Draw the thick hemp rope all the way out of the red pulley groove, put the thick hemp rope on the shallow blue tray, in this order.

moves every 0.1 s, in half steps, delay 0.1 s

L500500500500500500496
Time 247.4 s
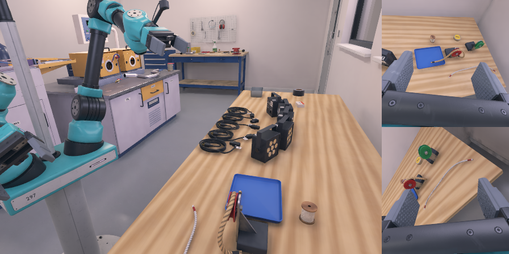C522 R416561343571549450430548447094 L489509439570541441436498423094

L506520489504502499500
L515552474513506500495
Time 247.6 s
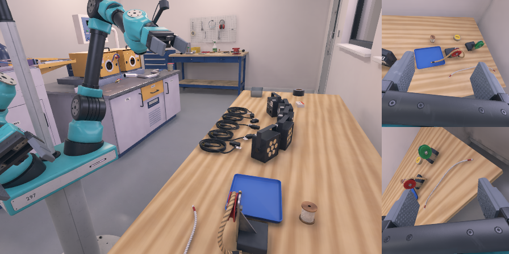C522 R416561343571549450430548447094 L489510439570541441436498423090

L524576460518508502500
L527582457518508502494
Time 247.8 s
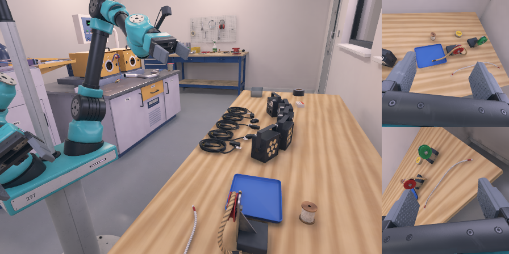C522 R416561343571549449430548447094 L491517435568545442434502425085

L528586455518508502500
L528590455518508502495
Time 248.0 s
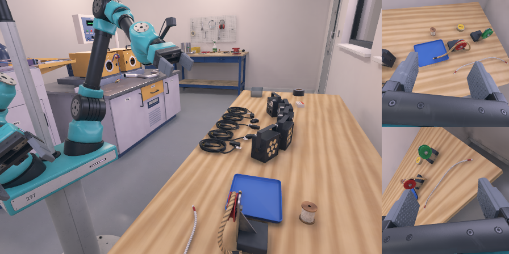C522 R416561343571549449430548447094 L494526430566549443432507427079

L528588455516510501500
L529590453516510501495
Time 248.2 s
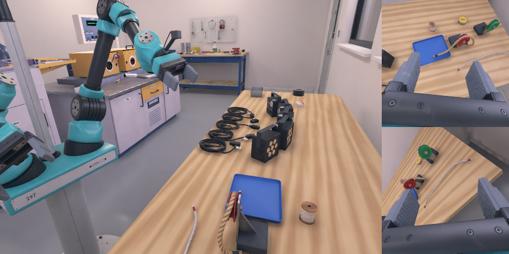C522 R416561343571549449430548447094 L497536425564554444429512430074

L529588453517510499500
L529590453515512499495
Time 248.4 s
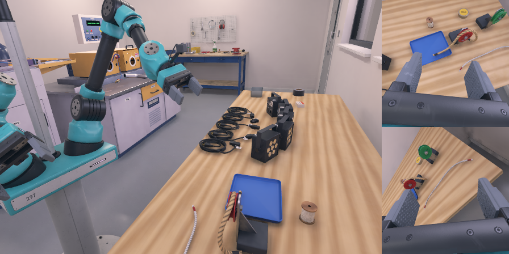C522 R416561343571549449430548447094 L500546420561557446427516434069

L530588455513512500500
L529588453513512500495
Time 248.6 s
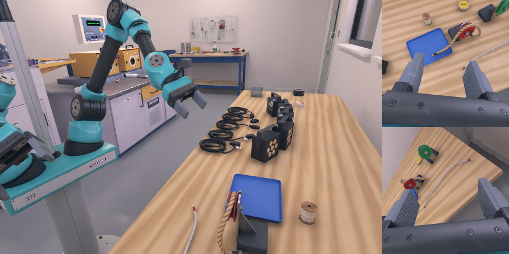C522 R416561343571549449430548447094 L504556415559560446424520438064

L529590453513512498500
L530588455513510498494
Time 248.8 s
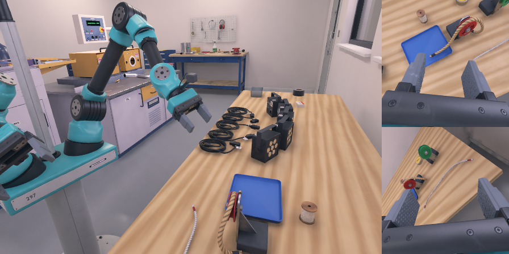C522 R416561343571549449430548447094 L507566409557563447421523443059

L532586456511510498500
L531586453510512497495
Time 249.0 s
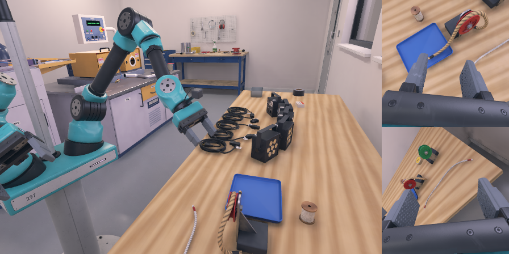C522 R416561343571549449430548447094 L511575404555565448419526447053

L530586455510512497500
L532586456510510497496
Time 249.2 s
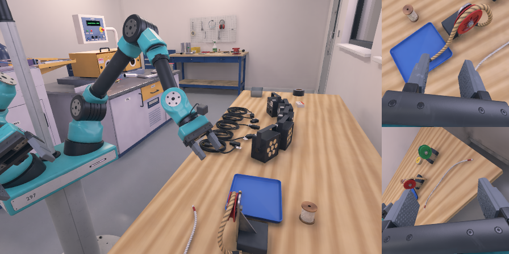C522 R416561343571549449430548447094 L514585399553566448417529452048

L534584457508510496500
L531580460508510496496
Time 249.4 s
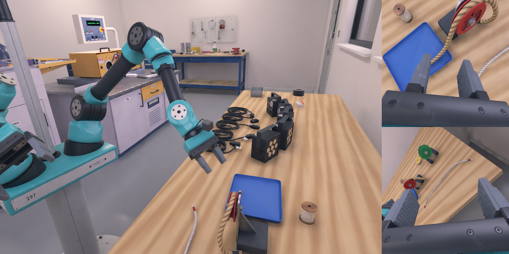C522 R416561343571549449430548447094 L518595394552568448416532457044

L529572465508508496500
L528566467506508496500
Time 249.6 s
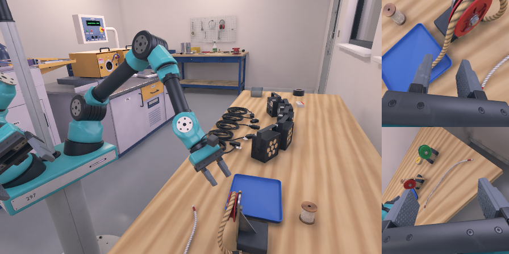C522 R416561343571549449430548447094 L521603390551568448415534461040

L520546477
L508518490500502500500
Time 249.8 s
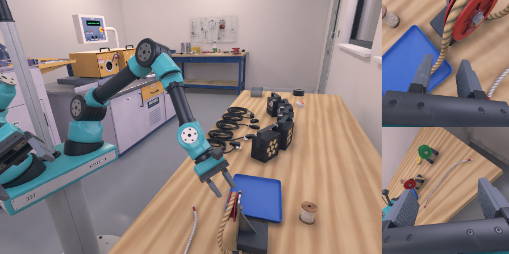C522 R416561343571549449430548447094 L524610386551569448414536464040

hold
hold
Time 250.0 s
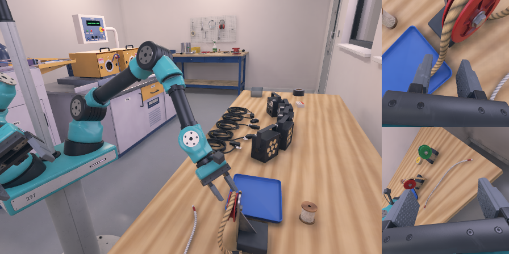C522 R416561343571549449430548447094 L524611386550569448414536464040

L508516494
L519532487
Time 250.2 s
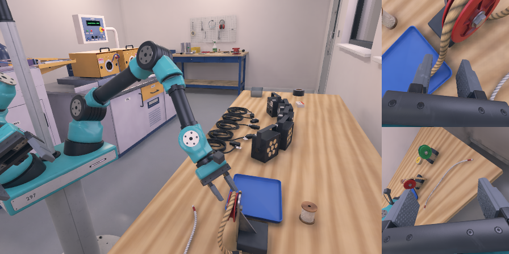C522 R416561343571549449430548447094 L525611386550569448414536464040

L523538482
L522532480501500498490
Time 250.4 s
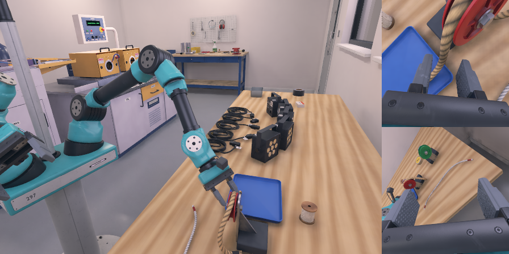C522 R416561343571549449430548447094 L527616384550569448414536464040

L520528479
L517524480
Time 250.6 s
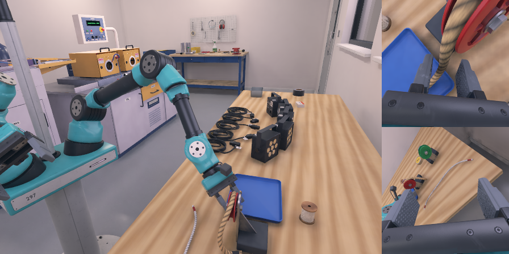C522 R416561343571549449430548447094 L530619382551569448414537464034

L510514489
L504504495
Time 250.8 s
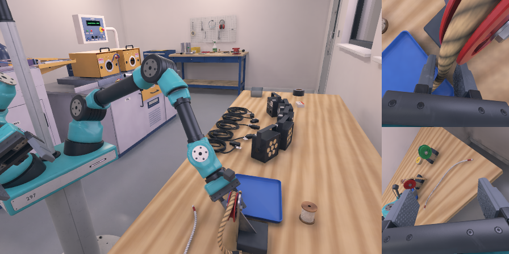C522 R416561343571549449430548447094 L531622380551569448414537464030

hold
L498500499500500500470
